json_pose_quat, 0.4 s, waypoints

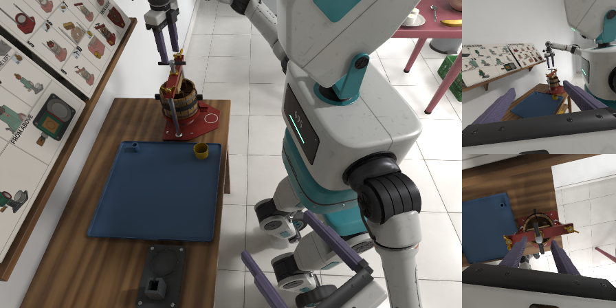R 426 -497 321, 0 0 -100, -59 -81 0, 64. L 290 280 416, 35 -93 -7, -94 -35 -3, 128. Base. Camera 410 475 918, -12 -62 -78, -98 22 -2
{"right": {"position": [0.426, -0.497, 0.321], "rotation": [0.001, 0.951, -0.308, 0.000], "gripper": 0.064}, "left": {"position": [0.290, 0.280, 0.416], "rotation": [0.379, 0.594, -0.426, 0.567], "gripper": 0.128}, "base": [0.000, 0.000, 0.000]}

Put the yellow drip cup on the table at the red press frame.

{"right": {"position": [0.419, -0.464, 0.322], "rotation": [0.005, 0.955, -0.296, 0.016], "gripper": 0.075}, "left": {"rotation": [0.378, 0.595, -0.426, 0.568]}}
